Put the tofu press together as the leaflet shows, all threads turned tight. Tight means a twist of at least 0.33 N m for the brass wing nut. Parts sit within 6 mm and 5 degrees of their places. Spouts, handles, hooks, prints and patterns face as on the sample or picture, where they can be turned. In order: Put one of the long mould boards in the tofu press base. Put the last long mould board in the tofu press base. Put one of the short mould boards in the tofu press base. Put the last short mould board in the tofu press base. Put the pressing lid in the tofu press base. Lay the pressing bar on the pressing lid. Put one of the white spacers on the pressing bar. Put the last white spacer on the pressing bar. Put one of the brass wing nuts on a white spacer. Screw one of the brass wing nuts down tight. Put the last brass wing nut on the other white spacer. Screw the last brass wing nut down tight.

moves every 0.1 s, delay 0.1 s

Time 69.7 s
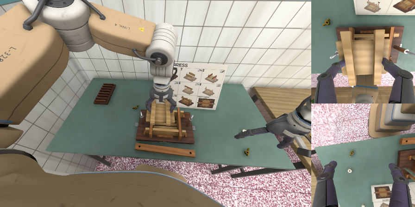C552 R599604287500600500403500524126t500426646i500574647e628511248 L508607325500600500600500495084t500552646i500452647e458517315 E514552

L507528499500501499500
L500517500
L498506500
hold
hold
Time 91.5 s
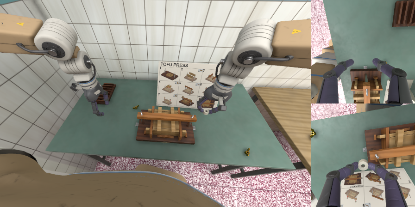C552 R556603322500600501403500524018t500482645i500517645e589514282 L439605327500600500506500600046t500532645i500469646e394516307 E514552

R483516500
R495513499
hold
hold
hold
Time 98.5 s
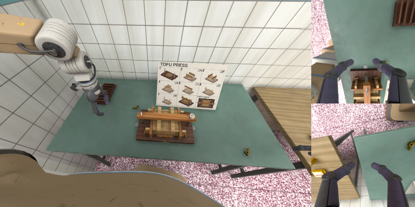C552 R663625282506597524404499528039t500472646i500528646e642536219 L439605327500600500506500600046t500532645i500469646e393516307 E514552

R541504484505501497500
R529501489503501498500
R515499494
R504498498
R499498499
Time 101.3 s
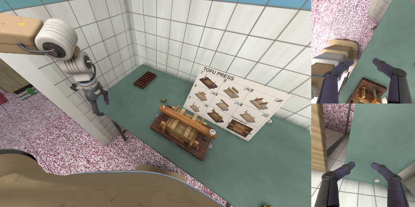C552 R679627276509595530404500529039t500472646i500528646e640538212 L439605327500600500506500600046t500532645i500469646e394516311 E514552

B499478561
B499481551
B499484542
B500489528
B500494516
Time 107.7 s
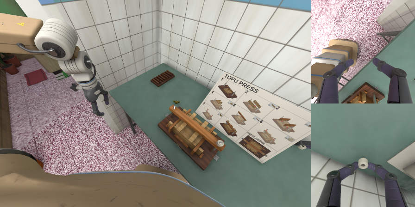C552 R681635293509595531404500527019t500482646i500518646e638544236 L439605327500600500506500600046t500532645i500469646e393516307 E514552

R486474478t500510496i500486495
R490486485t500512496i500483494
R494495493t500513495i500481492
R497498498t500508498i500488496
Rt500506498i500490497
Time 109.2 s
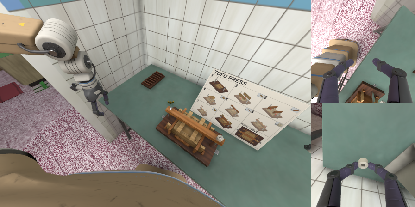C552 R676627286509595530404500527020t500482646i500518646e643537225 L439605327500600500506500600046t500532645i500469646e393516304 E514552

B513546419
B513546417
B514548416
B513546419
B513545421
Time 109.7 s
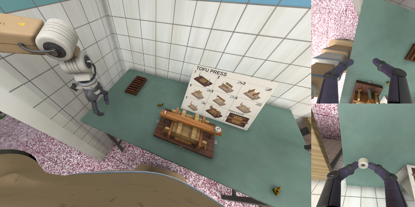C552 R676627286509595530404500527020t500482646i500518646e644538226 L439605327500600500506500600046t500532645i500469646e393516303 E514552

B511540429
B510537434
B508532444
B507527453
B505520465
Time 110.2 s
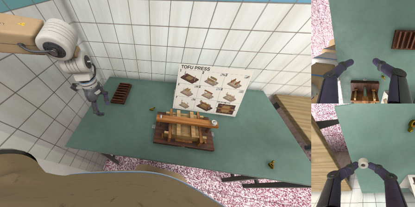C552 R676627285509595530404500527020t500482646i500518646e643538224 L439605327500600500506500600046t500532645i500469646e393516305 E514552

B503513477
B501506490
hold
hold
hold
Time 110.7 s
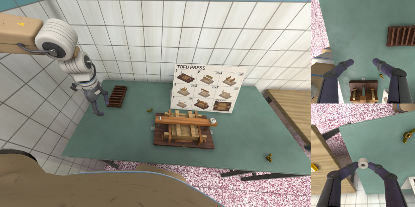C552 R676627285509595530404500527020t500482646i500518646e641537222 L439605327500600500506500600046t500532645i500469646e393516307 E514552

hold
hold
R492497501
R484496503500499500500
R470493508500496500500
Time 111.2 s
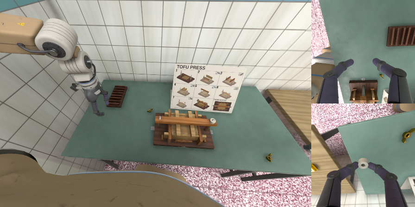C552 R674627286508595530404500527020t500482646i500518646e641537222 L439605327500600500506500600046t500532645i500469646e393516307 E514552

R456489513500494500500
R448484518500491500500
R448480520500489500500t500507497i500489496
R449478523500487500500t500509497i500486495
R450479524500486501500t500511496i500484494
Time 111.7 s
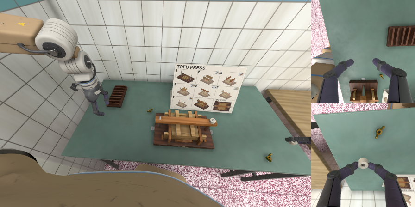C552 R652620294505595531401501514019t500482646i500518646e642536221 L439605327500600500506500600046t500532645i500469646e393516307 E514552

R449478525500486501500t500509497i500486495e496486525
R448477525500486501500t500506498i500490497
R448476523500486500500
R447478521500486500500
R447480517499487500500
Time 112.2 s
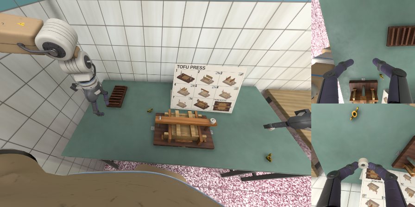C552 R626609307497595531401501489019t500482646i500518646e640530232 L439605327500600500506500600046t500532645i500469646e393516307 E514552

R447483514499487501500
R446487513500486501500
R446492511500486501500t500507498i500488496e485491531
R445495510500486500500t500506498i500489496e482491533
R446497509500486500500t500507498i500488496e481493532
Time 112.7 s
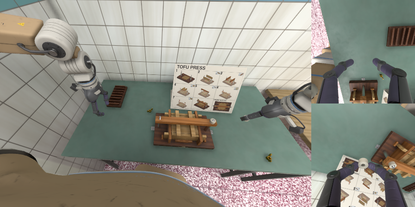C552 R599603314490595529406500466019t500482646i500518646e634525247 L439605327500600500506500600046t500532645i500469646e393516307 E514552

R446499508500486501500i500490496e478494532
R446499506500487501500e477496531
R445498504500487501500e474497531
R444498502500486500500
R444499501500486500500
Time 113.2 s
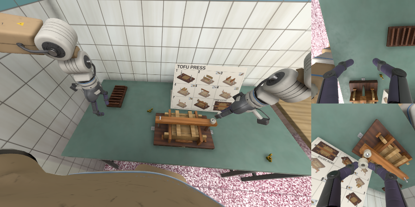C552 R570603318483595525417500444019t500482646i500518646e622521263 L439605327500600500506500600046t500532645i500469646e393516307 E514552

R444499500501487501500
R444499498500487501500
R445498498500486500500
R444499498500486500500e459497523
R444499500501487501500
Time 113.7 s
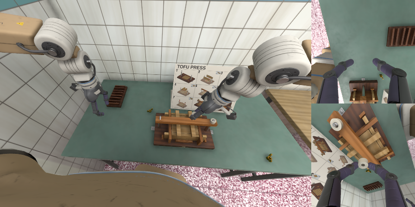C552 R541603317478595520433500426019t500482646i500518646e605520277 L439605327500600500506500600046t500532645i500469646e393516307 E514552

R445499502501487501500
R446499503500488500500
R448500504500490500500
R450503505500493501500i500490497
R465508504501496501500t500508497i500489496
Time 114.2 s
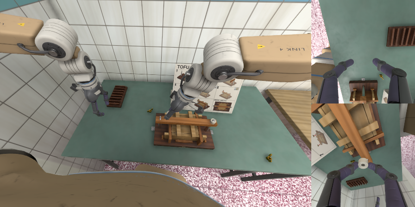C552 R513604319474595515450500414019t500482646i500518646e581521286 L439605327500600500506500600046t500532645i500469646e394516307 E514552

R480512502t500509496i500487495
R493509500501499500500t500508497i500489496
R499505499t500506498i500490497
hold
hold
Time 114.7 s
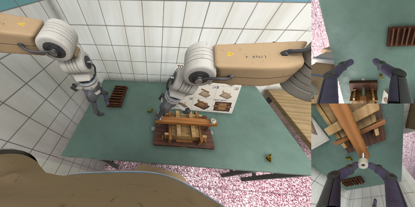C552 R505608320473595515452500412019t500482646i500518646e571525288 L439605327500600500506500600046t500532645i500469646e394516307 E514552

Rt500507498
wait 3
R502499499
R503499498
hold
hold
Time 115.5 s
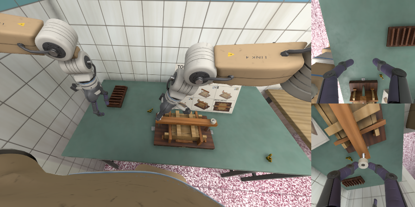C552 R506609320473595515452500412020t500482646i500518646e571525288 L439605327500600500506500600046t500532645i500469646e394516307 E514552

hold
R501499498500501501500
R501500498
R501503498
R501506499
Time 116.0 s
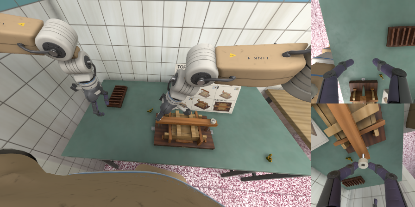C552 R506609320473595515451500413020t500482646i500518646e572525288 L439605327500600500506500600046t500532645i500469646e394516307 E514552

R501506499
R501505498
R501503498
hold
hold
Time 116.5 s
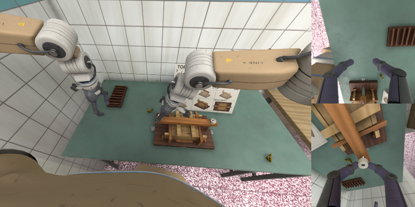C552 R506612320473595515451500413020t500482646i500518646e572527288 L439605327500600500506500600046t500532645i500469646e394516307 E514552

hold
R501501499
R501504499
R501508498
R501510498
R501507498
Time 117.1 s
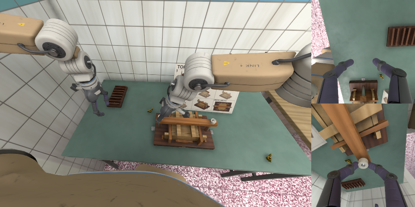C552 R506615320473595515451500413020t500482646i500518646e572529288 L439605327500600500506500600046t500532645i500469646e394516307 E514552

R500502499t500505498i500492497
R500500499t500502499i500497499
Rt500499500i500501500
Rt500497500i500504500
Rt500495500i500506500
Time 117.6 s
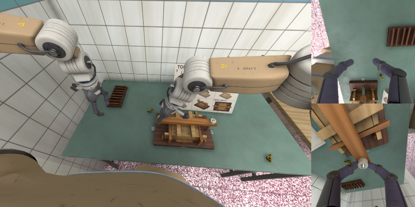C552 R506616320473595515452500413021t500480646i500519646e572530288 L439605327500600500506500600046t500532645i500469646e394516307 E514552

Rt500490500i500511501
R501499498t500492500i500512501
Rt500496500i500506501
Ri500501500
Ri500498500
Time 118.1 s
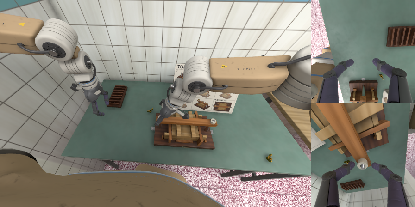C552 R506616320473595515452500413040t500471646i500529647e572530288 L439605327500600500506500600046t500532645i500469646e394516307 E514552

hold
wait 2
R504490498e501492499 L507505501500498500500t500496500i500504500
R509481496500500499500e506485498 L514513505500495500500
R523473491499500498500e518477495 L525524510500491500500i500504500
R537470486498500497500e530476492 L533533514501488500500t500496500i500504500
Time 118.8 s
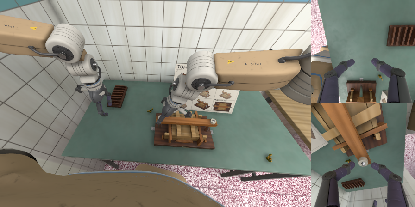C552 R508612319473595515451500413039t500472646i500528647e573527288 L443609329500600499502501600040t500529645i500472646e397517309 E514552

R548478482498500496500 L540538516501486500500t500498500i500504499
R552489480497500496500 L543536518501485500500t500491498i500514496
R552497480497500495500 L546526519501484500500t500497500i500505499
R552499480497500495500 L548514521501483500500t500489497i500515496
R552499479497500495500 L550505521501482499500t500503502i500494503
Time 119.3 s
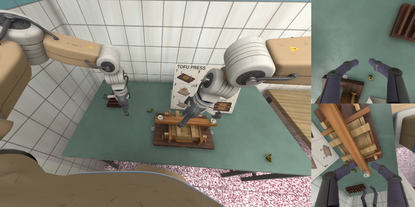C552 R532604311480597512451501413039t500472646i500528647e591519283 L463626338499600499476501597024t500522645i500481644e418527320 E514552

R552499480497500495500e533494482 L550501521501482499500
R551499481497500495500e532494480 L548503521501482500500
R551499480497500495500e532496478 L546507520501483500500
R550499481497500496500e531497476 L533518513501488500500t500501500i500498500
R550499481497500496500e529499475 L520525508501492499500
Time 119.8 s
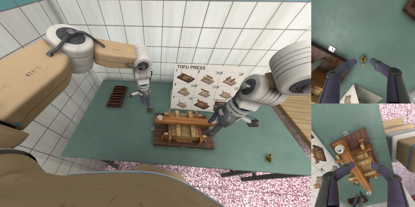C552 R559605301488599508451501413039t500472646i500528647e609516272 L487629349500600499448501585032t500524646i500476647e445535321 E514552

R551499481497500495500 L508521503
R550499480497500495500 L501510501
R550498481497500495500
R550499481497500495500 L498500499501500500500
R546499483497500495500
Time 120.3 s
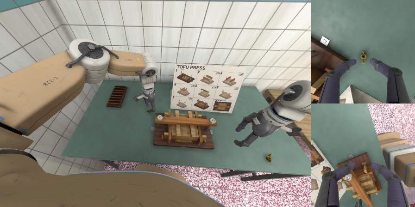C552 R585605292495600503451500413039t500472646i500528647e625517258 L491637351500600500444500583033t500525646i500475647e454542319 E514552

R539499485497500495500e511496480
R525498490e504492488
R511498495e500493495
hold
hold
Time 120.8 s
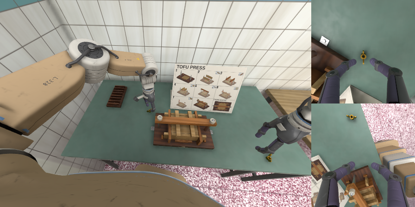C552 R600605287499600500451500413039t500472646i500528647e630515248 L491637352500600500444500583033t500525646i500475647e453542320 E514552

R499498499
hold
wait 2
R497498500
R496498500 L497499498
hold
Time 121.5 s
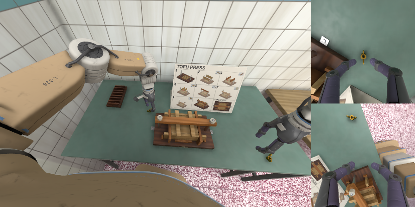C552 R600604287500600500451500413039t500472646i500528647e630515248 L491637352500600500444500583033t500525646i500475647e453542319 E514552

hold
hold
L499501499500501500500
L499505500500502500500
L499512500500502500500
L499517499
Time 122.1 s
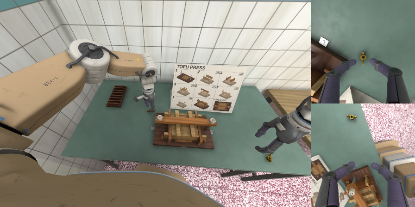C552 R599604287500600500451500413039t500472646i500528647e630515248 L490638352500600500445500583033t500525646i500475647e454542319 E514552

L499517499
L498512499
L498505498
hold
hold
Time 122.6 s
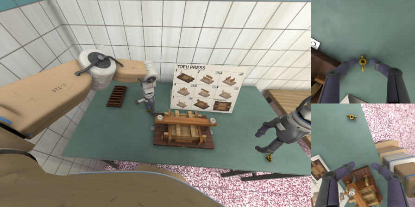C552 R599604287500600500451500413039t500472646i500528647e630515248 L491645352500600500446500584033t500525646i500475647e456548318 E514552

Lt500495500i500505500
hold
Lt500495500
Lt500495500i500505500
Lt500494500i500505500
Li500505500
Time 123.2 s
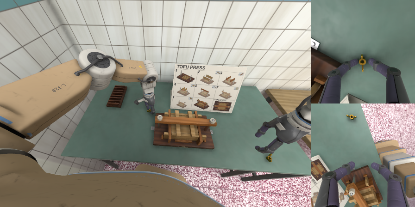C552 R599604287500600500451500413039t500472646i500528647e630515248 L490645352500600501446499584024t500521646i500480646e456548318 E514552

Lt500494500i500505500
Lt500494500i500505500
Lt500494500i500505500
L499501497t500495498i500505498
Lt500490495i500514494
Lt500485492i500522489
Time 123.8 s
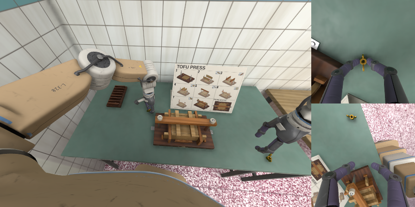C552 R599604287500600500451500413039t500472646i500528647e630515248 L490644352500600501446499584014t500516647i500485647e456547318 E514552

Lt500484493
Li500522490
hold
hold
L499494498
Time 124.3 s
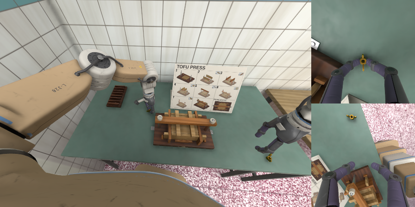C552 R599604287500600500451500413039t500472646i500528647e630515248 L491645352500600500446500584011t500515645i500487646e456548318 E514552

L499486498t500491496i500513494
L499471498t500494498i500508497
L499459495500499500500t500493498
L504451485500496500500t500492497i500510495
L510452473499493500500t500491496i500513494e493467502
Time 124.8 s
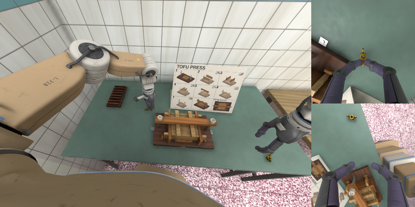C552 R599604287500600500451500413039t500472646i500528647e630515248 L491635351500600501445499584000t500509644i500493644e453541320 E514552

L516454465499491500500t500490495i500516492e498467499
L517456461499489500500e502467496
L518458458499488500500t500488495i500517492e506467493
L518460458499489500500e509465490
L517469460499490500500e512472489
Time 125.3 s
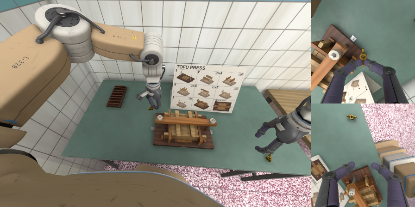C552 R599605287500600500451500413039t500472646i500528647e630515248 L499612335500600501432500574000t500509644i500494644e450523319 E514552

L515479464499490500500e513483491
L509497476499493500500
L504511488
L499513496
R498499499 L499505499
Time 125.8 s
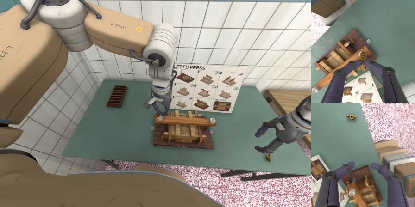C552 R599605287500600500451500413039t500472646i500528647e630515249 L505606321500600501423500564000t500508645i500493645e454517316 E514552

hold
hold
L500499500
L501500501
L503501503
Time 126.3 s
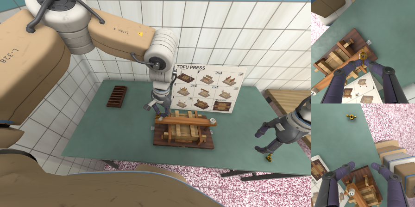C552 R599605287500600500451500413039t500472646i500528647e630515248 L505608321500600500423500564000t500508645i500493645e455518316 E514552

L505502504
L504501504
L501500502500500500500
hold
hold
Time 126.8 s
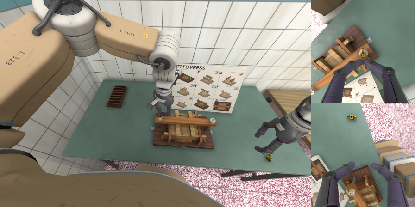C552 R599605287500600500451500413039t500472646i500528647e630515248 L508609323500600500423500564000t500508645i500493645e457519316 E514552

hold
L498499499
L498500499501501500500
L498503499
L499506499
L499506500
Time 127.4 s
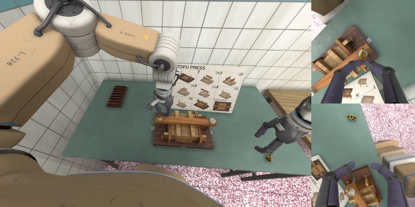C552 R599605287500600500451500413039t500472646i500528647e630515248 L507610323500600501424500565000t500508645i500493645e457519316 E514552

L499503499
L498501499
hold
hold
L499500498500508500500
L499501497500516500500
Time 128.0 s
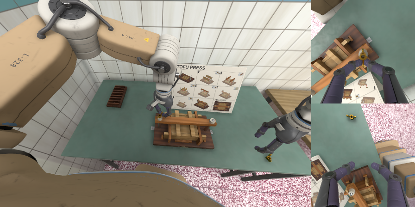C552 R599605287500600500451500413039t500472646i500528647e630515248 L508611323500600501424500565000t500508645i500493645e458521316 E514552

L500501497500520500500
L500501496500521500500
L500501496500521500500
L500501496500521500500
L500501496500522500500
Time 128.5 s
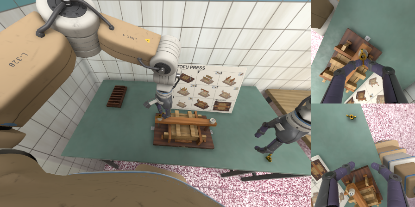C552 R599605287500600500451500413039t500472646i500528647e630515248 L508611322500600501448499586000t500508645i500494645e459519315 E514552

L499501496500522500500
L499501496500521500500
L499501495500521500500e504496497
L499501495500521500500e504494496
L498501496500521500500
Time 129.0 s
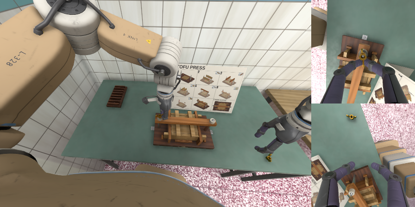C552 R599605287500600500451500413039t500472646i500528647e630515248 L509612321500600501483499599000t500508645i500494645e460517314 E514552

L498500496499522500500
L498500496499522500500
L498501496500521500500
L497501495500521500500
L497500496500521500500
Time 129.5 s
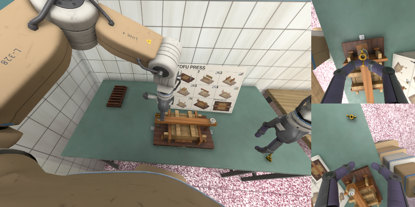C552 R599605287500600500451500413039t500472646i500528647e630515248 L509611320500600500520500598000t500508645i500494644e461514313 E514552

L497501496500522500500
L497501496500522500500
L497500496500520500500
L497500497500513500500
hold
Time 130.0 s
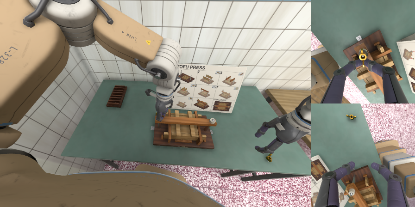C552 R599605287500600500451500413039t500472646i500528647e630515248 L508611319500600501554499584000t500508645i500494645e461512312 E514552

Lt500487494
hold
Lt500490496i500513494
Lt500497498i500505498
Lt500501500i500499500
Lt500503500i500497500
Lt500505500i500495500
Lt500518500i500480501
Lt500530501i500470502
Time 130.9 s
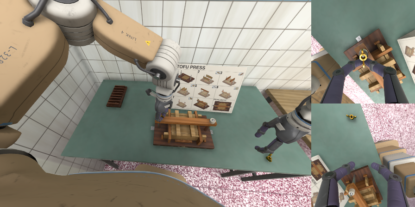C552 R599605287500600500451500413039t500472646i500528647e630515248 L508612318500600501557500582004t500512645i500491645e461512312 E514552

L499499499t500537501i500462502
Lt500528500i500469500
Li500480500
hold
Lt500502500i500496500
